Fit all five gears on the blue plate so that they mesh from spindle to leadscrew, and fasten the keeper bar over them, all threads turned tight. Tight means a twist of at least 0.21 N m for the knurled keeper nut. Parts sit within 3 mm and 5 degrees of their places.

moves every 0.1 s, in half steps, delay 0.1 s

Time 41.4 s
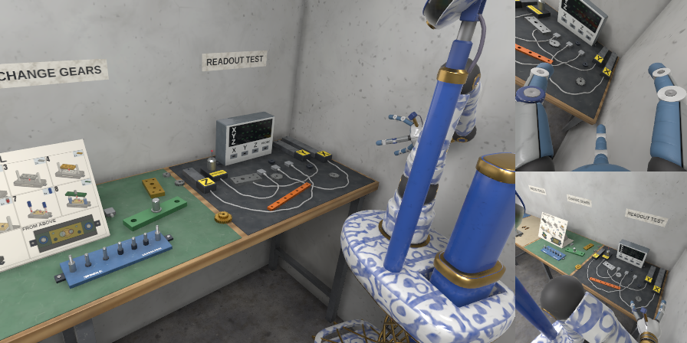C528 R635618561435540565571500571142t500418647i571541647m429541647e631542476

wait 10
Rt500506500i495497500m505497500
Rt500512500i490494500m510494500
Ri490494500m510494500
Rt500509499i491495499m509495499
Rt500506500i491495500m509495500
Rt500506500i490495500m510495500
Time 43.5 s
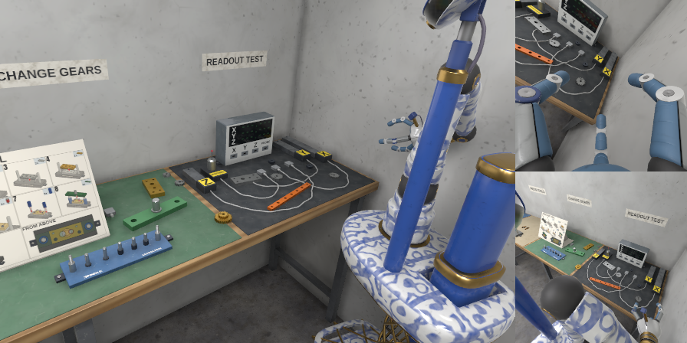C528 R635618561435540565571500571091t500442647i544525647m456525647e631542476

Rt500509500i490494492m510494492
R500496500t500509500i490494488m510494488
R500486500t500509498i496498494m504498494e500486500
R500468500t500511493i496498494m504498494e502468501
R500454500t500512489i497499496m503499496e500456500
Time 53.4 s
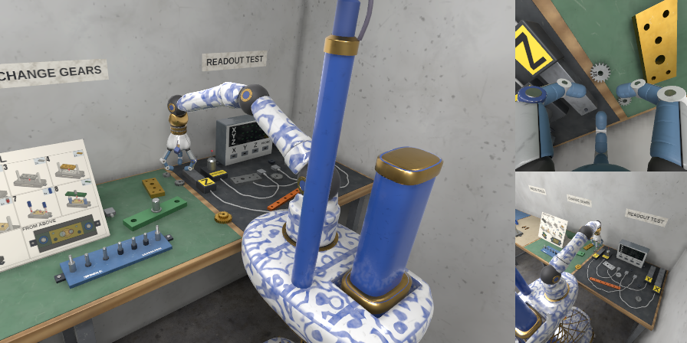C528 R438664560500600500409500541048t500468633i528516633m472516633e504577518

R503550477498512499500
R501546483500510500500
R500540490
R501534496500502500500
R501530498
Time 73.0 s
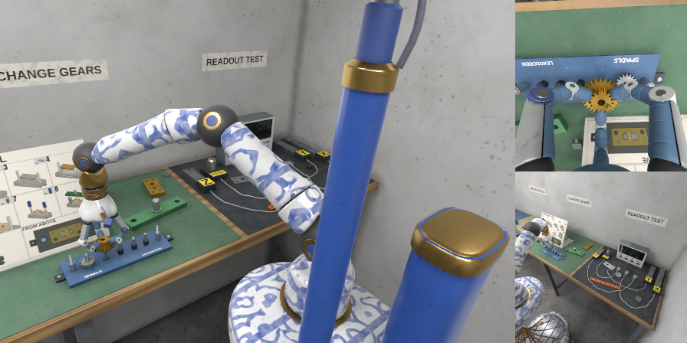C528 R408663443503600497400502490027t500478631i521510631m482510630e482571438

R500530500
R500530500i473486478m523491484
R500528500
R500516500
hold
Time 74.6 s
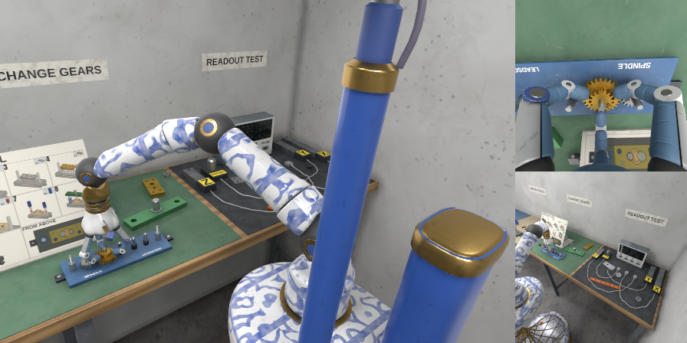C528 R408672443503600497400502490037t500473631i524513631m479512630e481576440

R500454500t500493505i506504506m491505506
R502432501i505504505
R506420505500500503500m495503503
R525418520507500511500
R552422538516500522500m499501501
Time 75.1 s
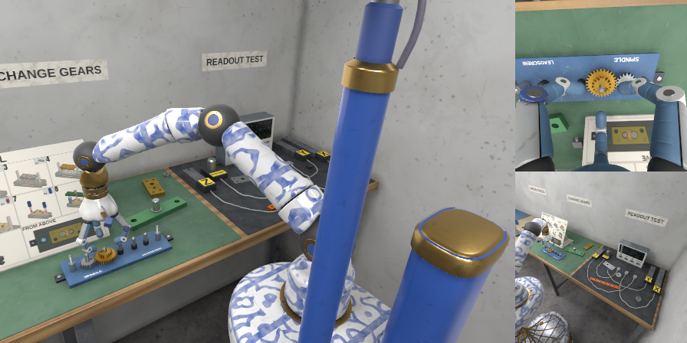C528 R408659443502600497400501490054t500465636i530517637m470517636e484569439

R575434557522502533500
R591446569527504537500e630392480
R591456572529502538500t500499501
R583464563526502535500
R564474545517502526500
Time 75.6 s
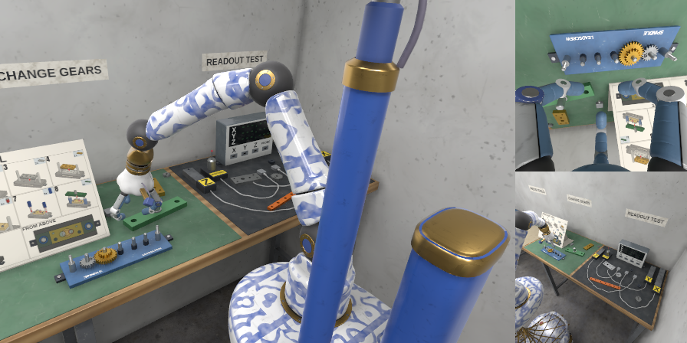C528 R425642459473595518404475489055t500465636i531518637m469518637e512543434

R542482528512500517500
R519492515507500508500
R505498507
hold
hold
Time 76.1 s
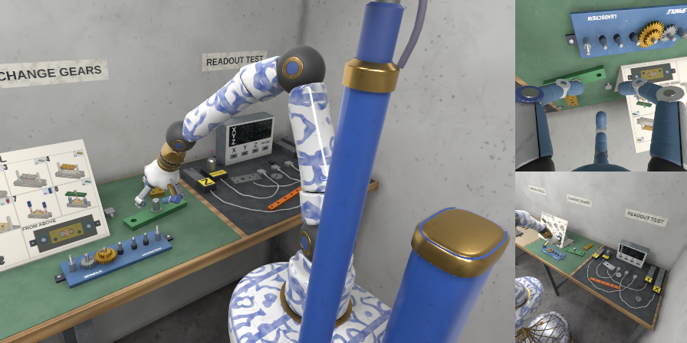C528 R435638466460588527408462487055t500464637i531518637m469518637e523535427

B500499500
B503493500
B507482500
B513469500
B517457500
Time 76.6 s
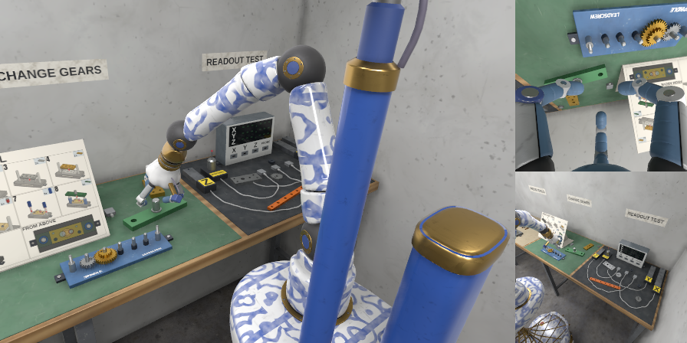C528 R436638468461588527408463487055t500464637i531518637m469518637e524536430

B521448500
B522443501
B523442501
B523443500
B521448500
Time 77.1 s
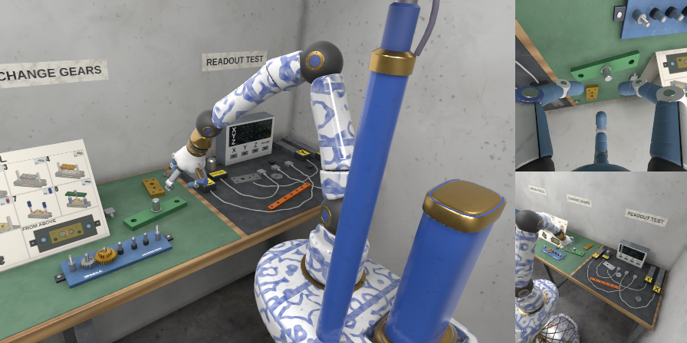C528 R451638493460588527408463487055t500464637i531518637m469518637e539536454

B518456500
B514466500
B509478500
hold
hold
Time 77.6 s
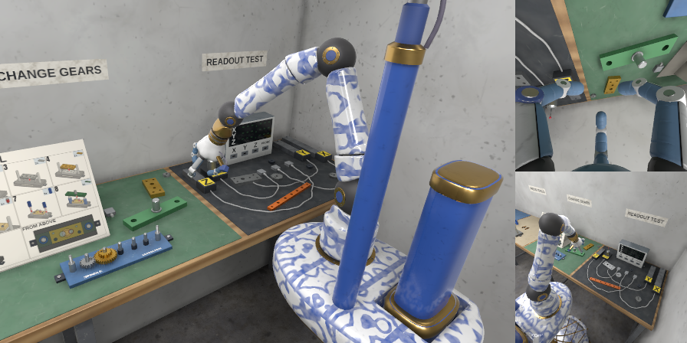C528 R463638513460588527408463487055t500464637i531518637m469518637e550536474

hold
hold
hold
hold
R500500500
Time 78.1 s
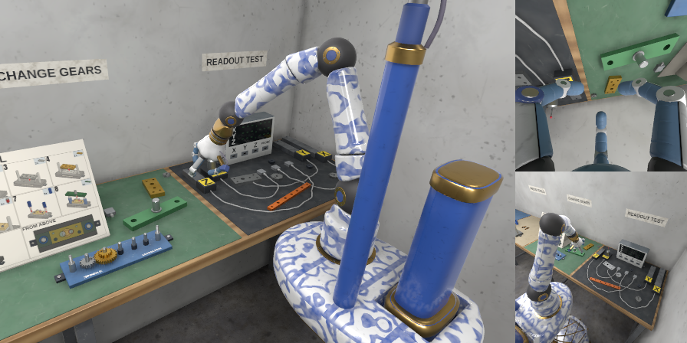C528 R463638513460588527408463487055t500464637i531518637m469518637e550536474

R506500505498500499500
R514502511497500498500
R529506525497502495500
R543508542495502493500
R563512562492502491500
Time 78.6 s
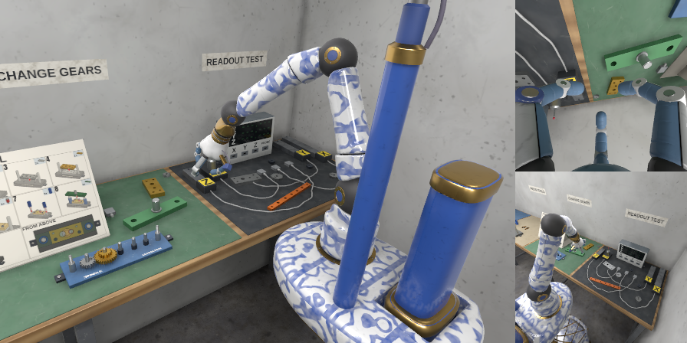C528 R466639515462589526407464488055t500464637i531518637m469518637e552536476

R581516579490502487500
R589516585488502486500
R590518586490502484500
R590518586490502484500
R592518587490504484500e542536551
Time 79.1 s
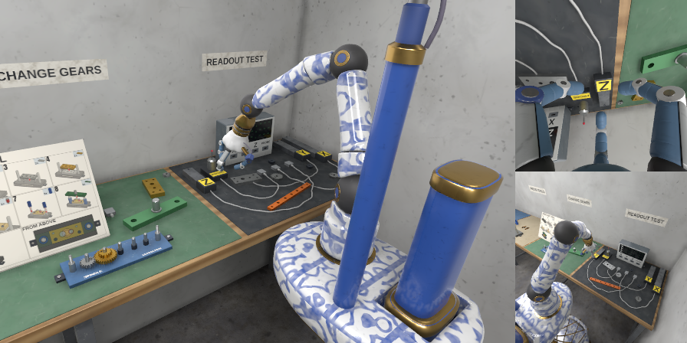C528 R486643535472594518404474492055t500464637i531518637m469518637e563541487

R590518586490504484500
R590518586490504484500
R590518586490502484500
R590518586490502484500
R590522586490504484500
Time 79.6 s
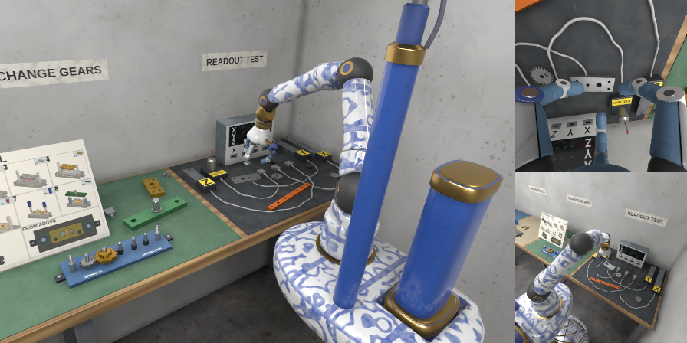C528 R511648557486599508401486496055t500464637i531518637m469518637e572551500

R587526584491504485500
R579538577493502487500
R569548567494502488500
R542556541497502490500
R513554516e500536520
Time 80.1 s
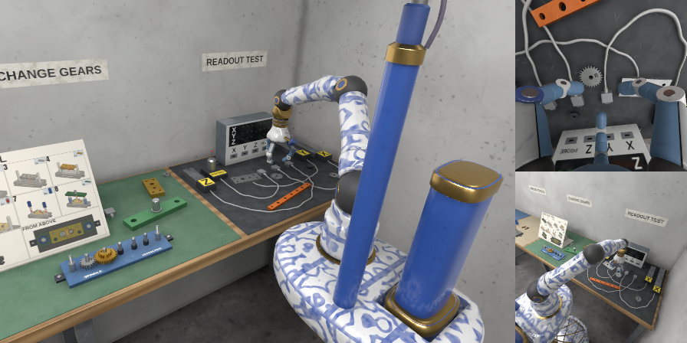C528 R533657577498600499400498499055t500464637i531518637m469518637e574566512

R499534502
hold
hold
hold
hold
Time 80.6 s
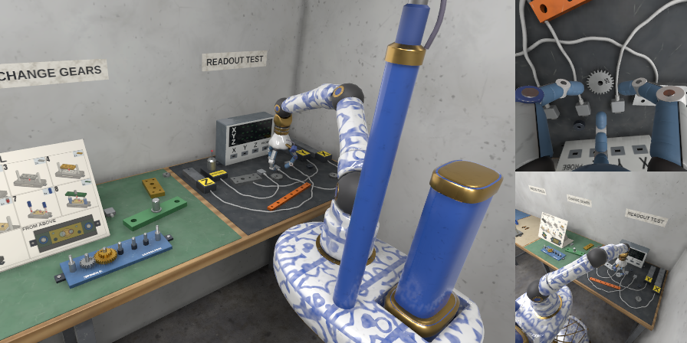C528 R535664579500600499400500500055t500464637i531518637m469518637e574571514

hold
hold
R500508500500492500500t500499501i502501501m499500501
R502518501500482500500
R503526502500470500500t500499501i501501501
R504532501500464500500
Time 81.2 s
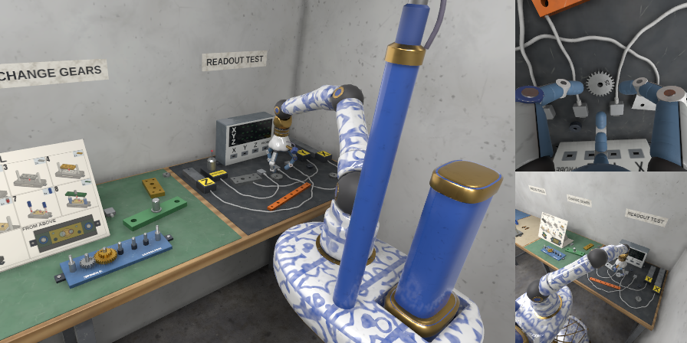C528 R535667579500600499400500491058t500463638i532518638m468518638e574572515

R504538501500470500500
R502540501500482500500
R500538500500492500500
R500532500
R501520498
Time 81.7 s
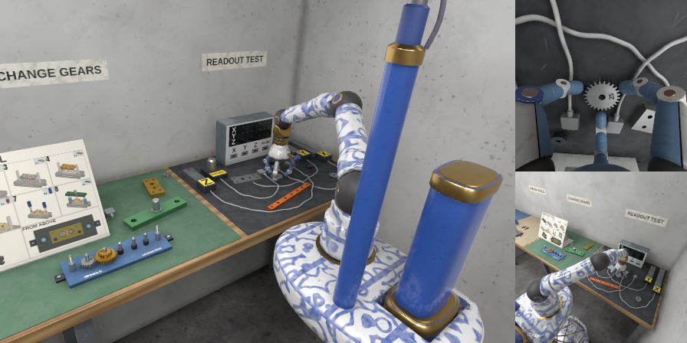C528 R535676579500600499404500472058t500463638i532519638m468518638e575578518

hold
Rt500499501i500500501
hold
R500510500t500501500i497498497m503498497
Rt500505495i495497495m505497495
R500510500
Ri501500501m501500500
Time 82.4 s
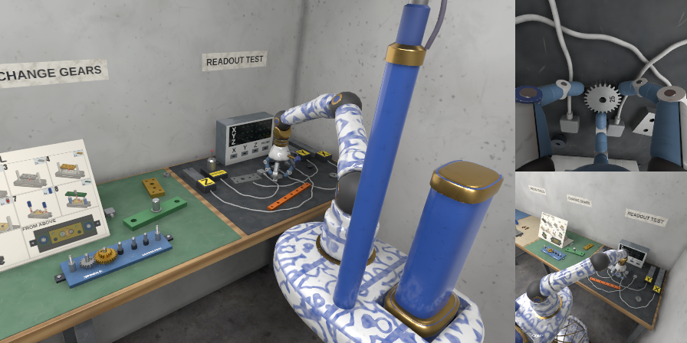C528 R536677579501600499404501472053t500465636i530517635m470517636e575578518

Rt500501501i499500500m501500500
Rt500507501i487493495m513494495
R500502500500498500500t500516496i476487486m524487486
Rt500523490i470484478m530483478
Ri471485479m530485479
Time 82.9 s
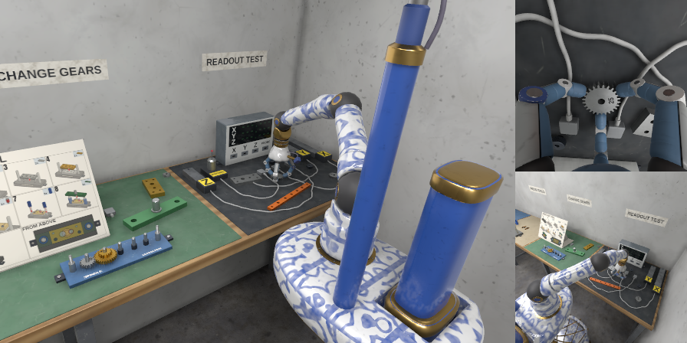C528 R536678579500600499404500472047t500469634i528514634m472515633e575579518

hold
Rt500520491
Rm529485480
hold
R498498499
R498480499i470486479
R498454499500502500500
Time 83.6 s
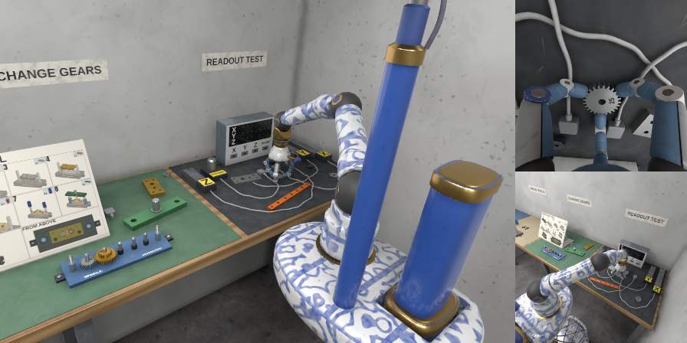C528 R536678579500600499404500471045t500471634i528515633m472515633e575579518

R493430492502502501500t500520490i471486481
R483418479506500505500i473485483m530485478
R460430453515500510500e519422454
R438448426523500516500t500520489i476484484m531485476
R424462409528500519500
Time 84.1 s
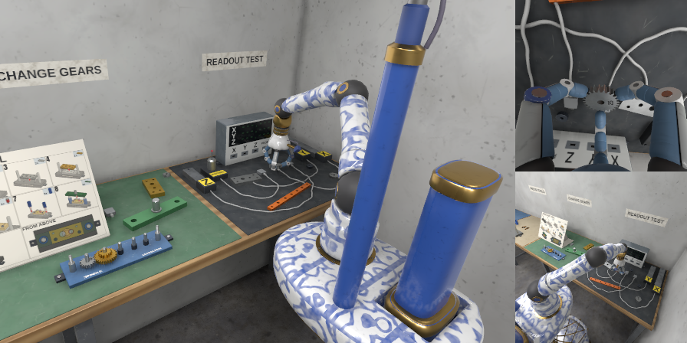C528 R531662575497600505404498472044t500471635i524516631m471515635e577566511

R417468405528500519500
R417474405525500520500
R417478405521500519500
R417480405515500517500i476484485m531485476
R416484403510500516500
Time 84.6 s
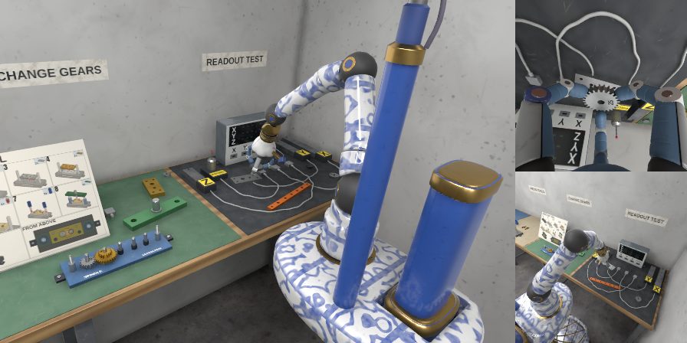C528 R510654552480594529405489471044t500471635i524516631m472515635e570544492

R415488405504498514500
R415492405500498513500
R416494406496498512500e459488468
R416498406491496511500t500512493i483490489m512491495
R416500409490496510500t500508496i485494493m511495498
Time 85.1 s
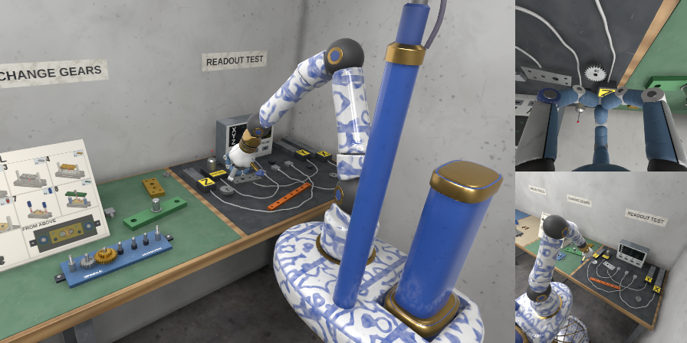C528 R487650527469589533407479470002t500489625i509503622m494502619e556536477

R431502426491498508500t500493507i504505510m494505513
R462502460t500496506i502504509m496503510
Rt500498505i501503506m498502507
Rt500503502i498500503m501500503
R500500500500500500500t500505501i496498501m504498501
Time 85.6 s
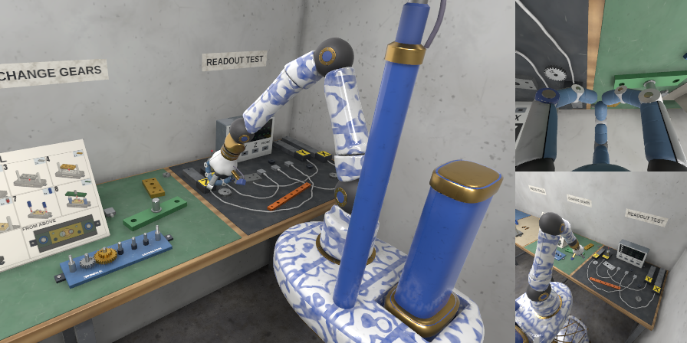C528 R474650512464589528409473469008t500485632i509505632m491505632e549536474

Rt500505500i496498500m504498500
Rt500505500i496498500m504498500
R502498504498500499500t500497500i505503499m495503499
R503498512492502491500t500490500i510506499m490506499
R505500527485506480500t500485500i514508499m486508499
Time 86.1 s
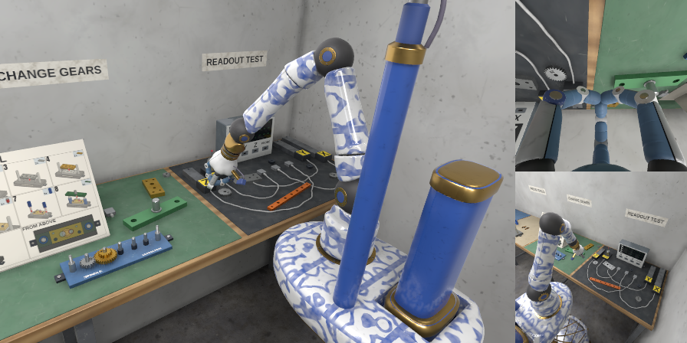C528 R474650512464589527409473469001t500491633i507504634m493504634e549536474

R510500546477512471500t500483500i516510500m484509500
R517498566471516469500t500483503i517510505m483510505
R527500592474522475500
R533510607479526481500
R529534602479526481500
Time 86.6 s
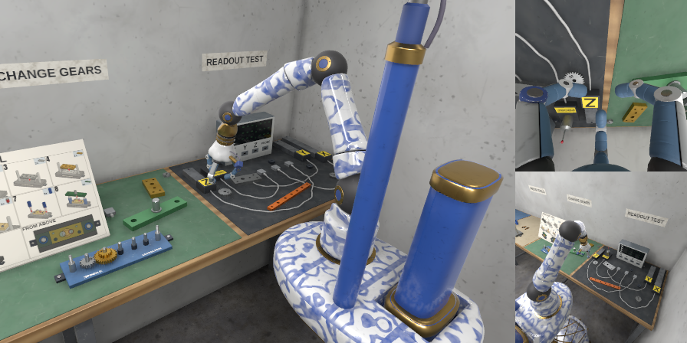C528 R478650526487599511402489485049t500467635i528516636m472516636e551547492

R522554579480520480500
R512564543488512486500
R503554512
R500528500
hold
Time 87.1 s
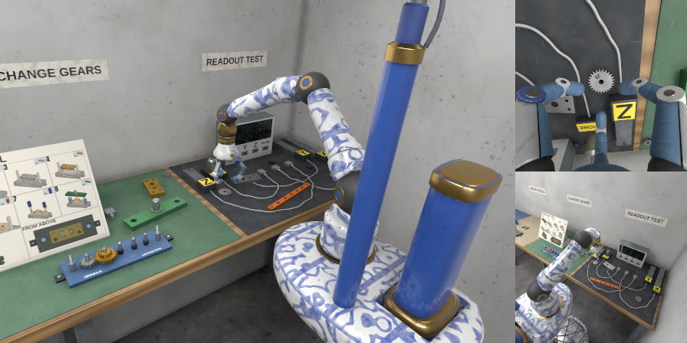C528 R483663542501600498400501500055t500465636i531518637m469518637e545563506

R500500500
hold
hold
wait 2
R500520500500498500500
R502540501
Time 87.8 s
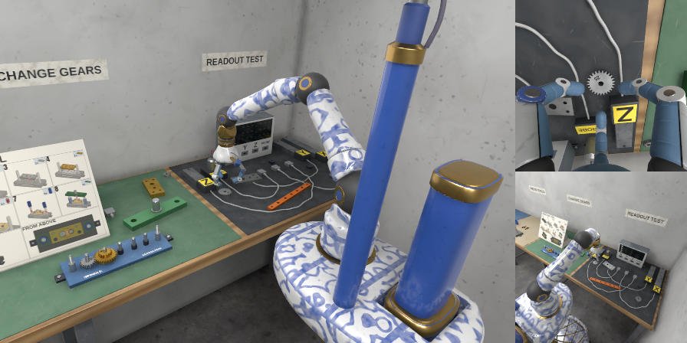C528 R483664542501600499400501500055t500465636i531518637m469518637e545563506

R502550501499498502500
R500546500e500524516
R501540498e499522514
R500532500
R500518500
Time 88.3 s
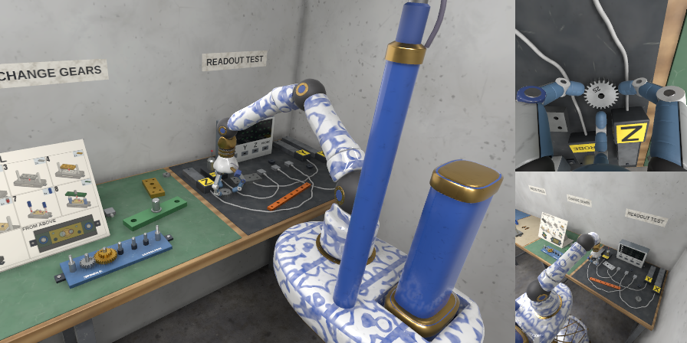C528 R483675542500600499400500499055t500465636i531518637m469518637e544569509

hold
hold
Rt500501499i497499497m503499497
Rt500506497i495498496m505498496
hold
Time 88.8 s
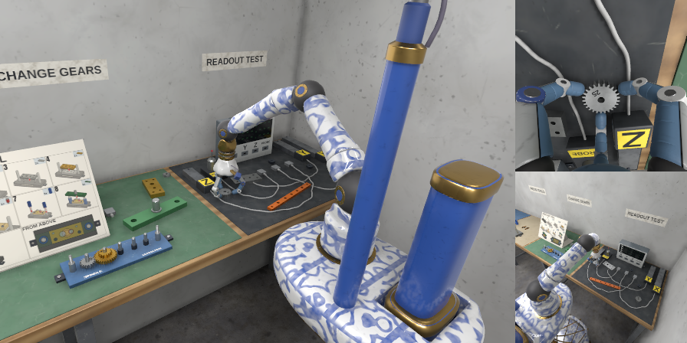C528 R483677542500600499400500499052t500466635i530517635m470517635e543570509

R500504500t500502500i499500500m501500500
Rt500507498i488493495m512493495
Rt500516493i477486487m523486487
Rt500523488i470482479m530482479
Ri472485481
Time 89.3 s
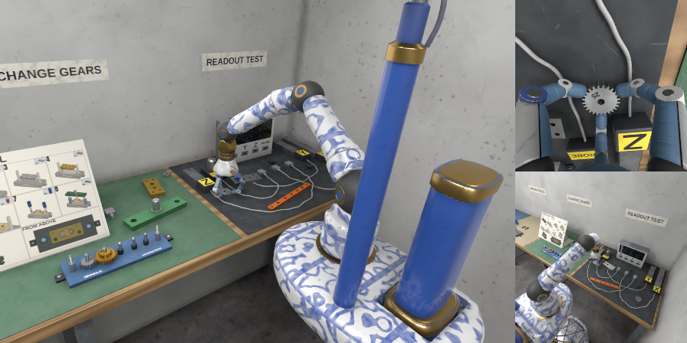C528 R483678542500600499400500499046t500469633i527514633m472516633e543570510

Rt500521489m529483480
hold
Ri472486481
hold
R498496499
R498476499
R501450498502500501500
R502424491503498502500i472487482
R501410476505498507500
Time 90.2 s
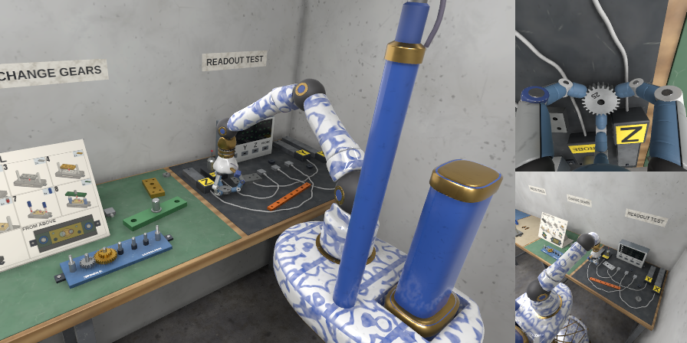C528 R483673542500600499400500499046t500469634i527514633m472516633e544567508

R498410445510498516500
R498418412519496525500
R497424391523494529500
R495430384522494530500
R485440384516492528500
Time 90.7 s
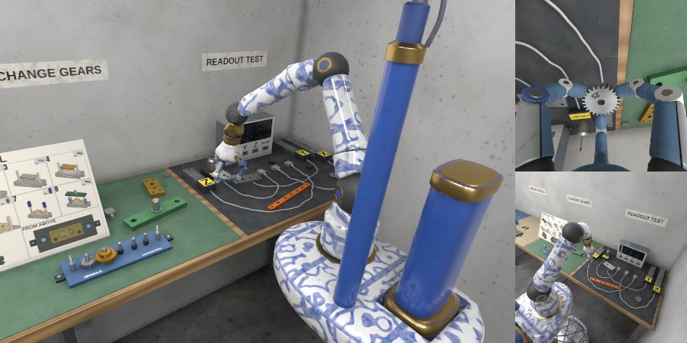C528 R482651526484598512401484494046t500470634i527514633m472516633e554544490

R473450382513492525500
R456462381508492519500i471488482
R445472383503490515500
R431484390496488512500e481496472
R422494395492488507500e469508501
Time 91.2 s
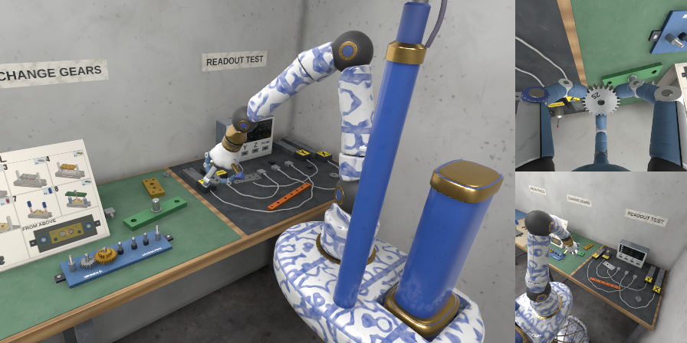C528 R473639496463590521407466485046t500470634i526515633m472516633e556530463

R413502401490488500500
R407508404491488495500
R401514412490490487500
R396518418489492481500
R389524428491492473500
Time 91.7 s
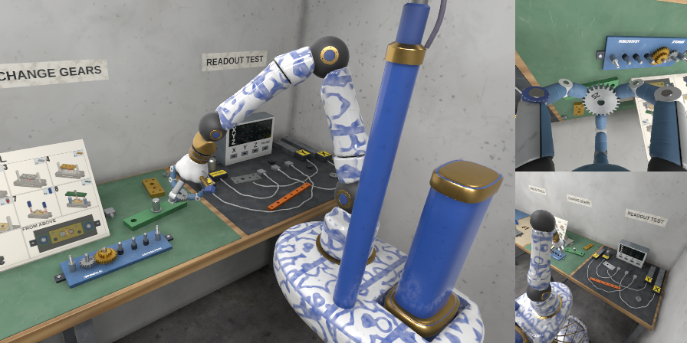C528 R450640470463592511408466478046t500470634i526515633m472516633e541536467

R387528434490494467500
R389532441490494464500
R397530447490494467500
R421522458494496475500
R447514474497498485500
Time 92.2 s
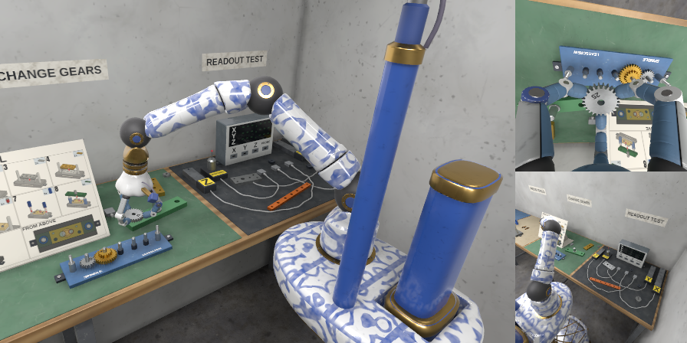C528 R423648453493600501404493475046t500470634i526515633m472516633e505564468

R473506489498500493500
hold
R499498502502500501500
hold
R500496500
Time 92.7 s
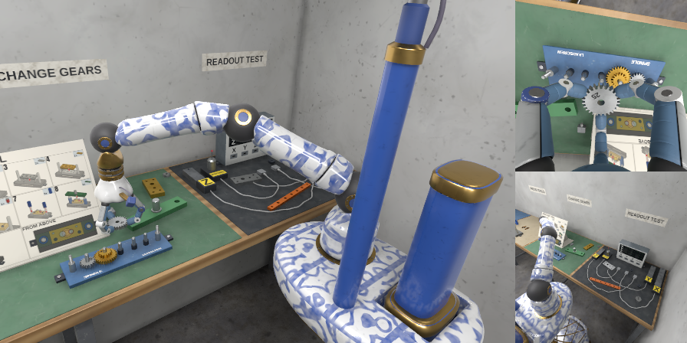C528 R416651449501600500403501474046t500470634i526515633m472516633e495576461

hold
hold
hold
R500518500500502500500
R499538502
R497548500
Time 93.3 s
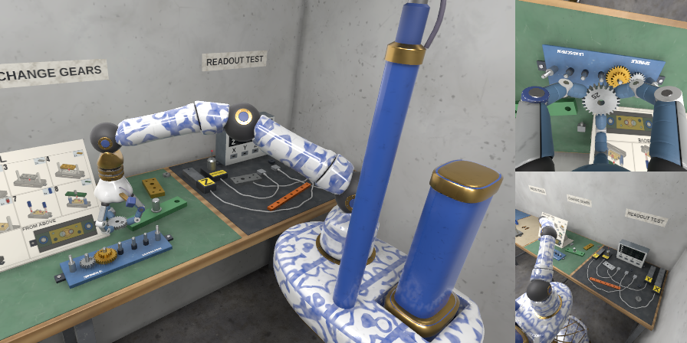C528 R416652449501600500403501474046t500470634i526515633m472516633e495576461

R498548499500502500500
R501542498
R500536500t500521488i472488482m529483480e495520509
R500532500
R499532502
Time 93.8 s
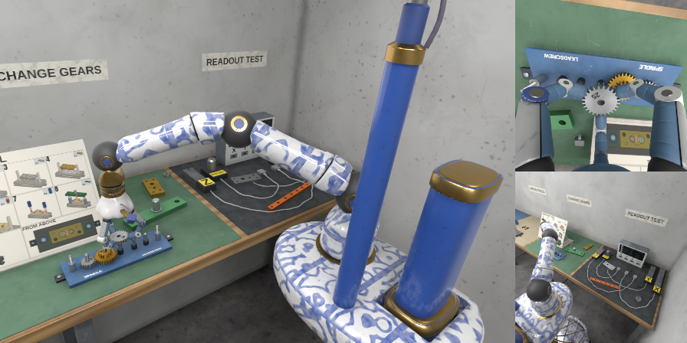C528 R416663449501600500403501476046t500470634i526515633m472516633e493581462

R502532501
R500530500
R500518500
hold
hold
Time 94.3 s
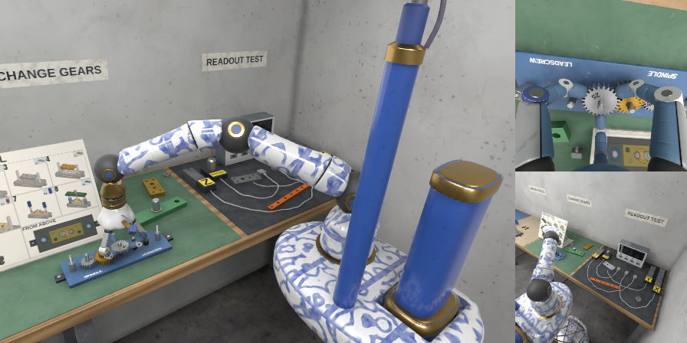C528 R416671449501600500403501475046t500470633i526515633m472516633e492585463

hold
Rt500511495i484494493m516490492
Rt500501500i499500500m501500500
Rt500499500i501500500m500500502
Rt500498500i501500500m500500503
Rt500498499i501501499m500500503
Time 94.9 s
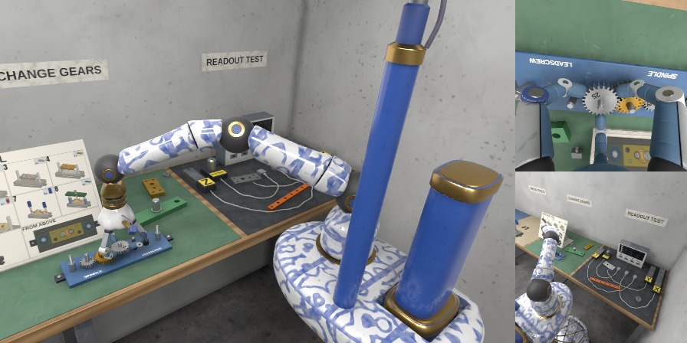C528 R416671449501600500403501476049t500468634i527516634m470517634e492585463

Rt500498500i501501500m499500503
R500496500t500496504i504503504m497502506
R500476500t500497504m496503505
R502454501i503502504m499502501
R503432502t500501500i500500501m502500497
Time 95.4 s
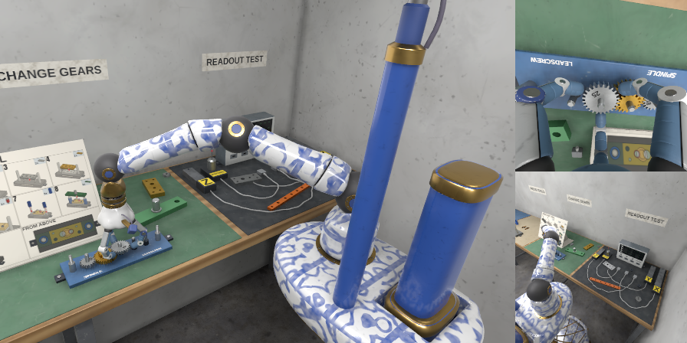C528 R416669449501600500403501476058t500464637i532518637m466519641e493584463

R507422508500500503500i499499499m503498495
R525422530504500511500
R548432558508500519500i499499499
R569448580510502523500
R579464590510502526500e610398551
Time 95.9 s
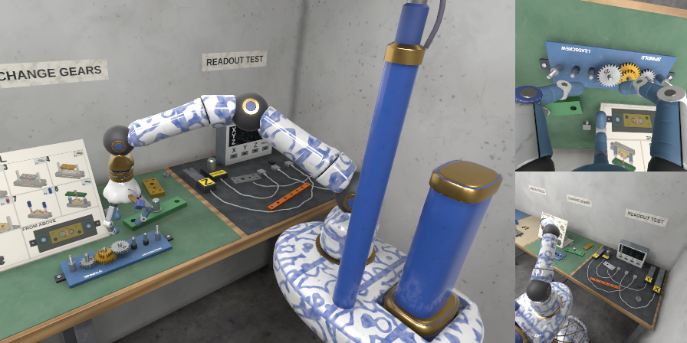C528 R420651455493600503403494475055t500465637i531518637m469518637e502567467

R584470594512502527500e614408536
R585472595513502525500e613418518
R587476594513502523500e604430503
R586480591511502519500e597442493
R589482590512502514500e588454488
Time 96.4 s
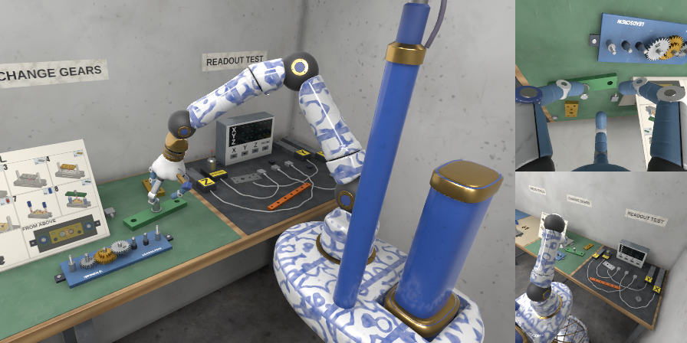C528 R441642480469594514407473475055t500465637i531518637m469517637e532543475

R592484587511504509500
R593488586509504505500
R594492584510504500500
R598496582509504495500
R598498579509506492500
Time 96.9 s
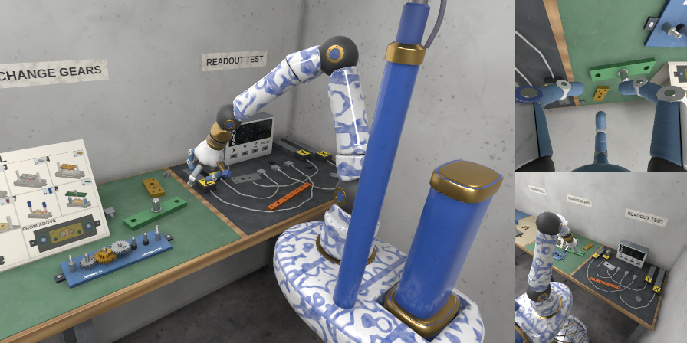C528 R465638503462589523409467475055t500465637i531518637m469517637e552534471

R601498579507506491500
R600498576509506489500
R602500578507506488500
R599500578507504488500e538498504
R601500579509504489500e536500506
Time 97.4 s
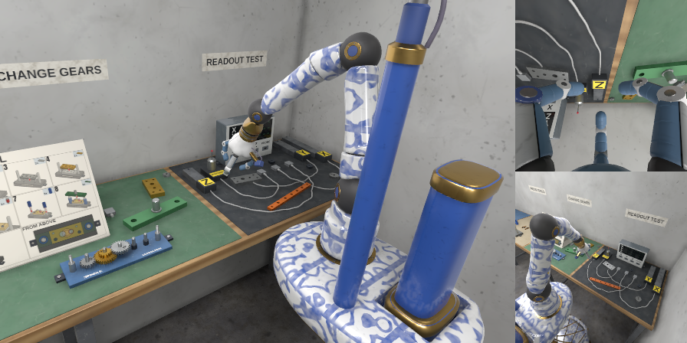C528 R491638523470590531406476477055t500465637i531518637m469517637e564531468

R601500579510506487500e532502505
R600500576510506487500
R599498578509506489500
R602500578509506489500
R603502576506506489500
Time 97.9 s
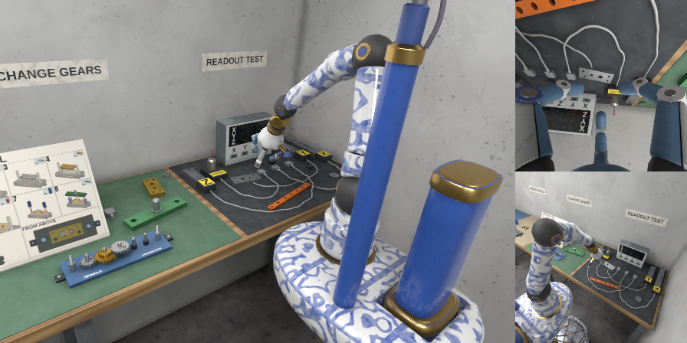C528 R518638544480590538403487479055t500465637i531518637m469517637e573532471

R603504573503506490500
R606506573500504490500
R605510570495504491500
R608514567491504493500
R610518564486504492500e564546551
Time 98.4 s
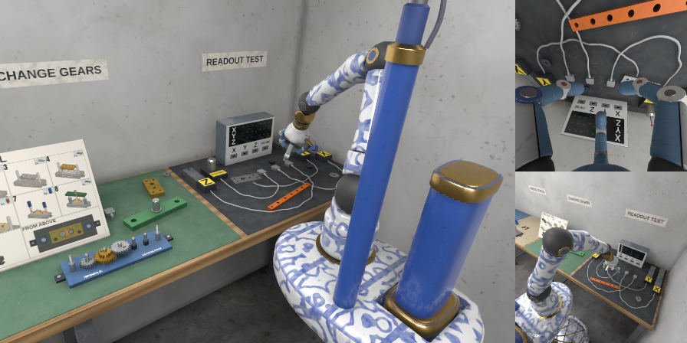C528 R545640563489591539402495483055t500465637i531518637m469517637e584537479

R610522561481502492500
R610526558475502493500
R611530557472502493500
R610534554472504493500
R610540554472504493500
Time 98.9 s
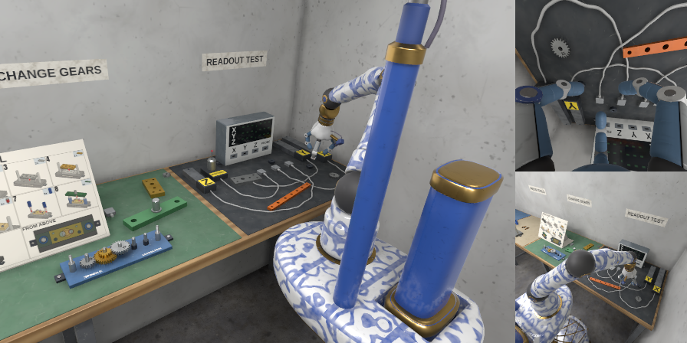C528 R575646578495598521401498485055t500465637i531518637m469517637e600553494

R601548549474502495500
R585558541477502494500
R550562524487502494500
R517558511
R500534503
